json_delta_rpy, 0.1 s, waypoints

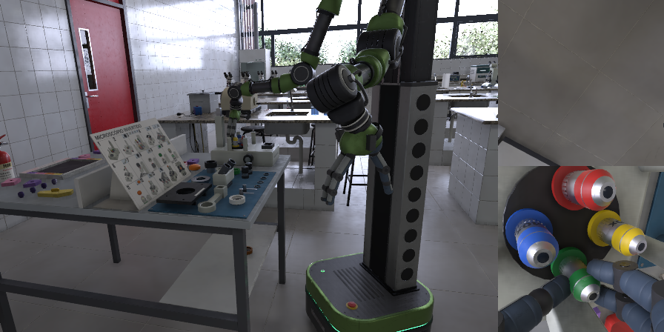R 509 -473 120, 28 32 -90, 29 87 40, 12, tips 0 -15 144, 12 13 145, -12 15 146. L 443 592 176, 0 0 -100, -100 0 0, 126, tips 0 75 145, 12 -74 147, -12 -74 147. Base. Camera 840 1204 438, -23 -93 -27, -97 25 -4

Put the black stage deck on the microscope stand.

{"right": {"position": {"x": -0.2, "y": 0.6, "z": 2.2}, "rotation": {"roll": 0.2, "pitch": -0.1, "yaw": -0.2}, "grip": 0.00, "thumb": {"thumb_x": 0.0, "thumb_y": 11.0, "thumb_z": -5.0}, "index": {"index_x": 0.0, "index_y": -9.0, "index_z": -3.0}, "middle": {"middle_x": 0.0, "middle_y": -10.0, "middle_z": -4.0}}, "left": {"position": {"x": -0.6, "y": 1.3, "z": -0.8}, "rotation": {"roll": 0.0, "pitch": -0.1, "yaw": 0.0}}, "base": {"forward": 0.4, "left": 0.0, "turn_left": 0.0}}
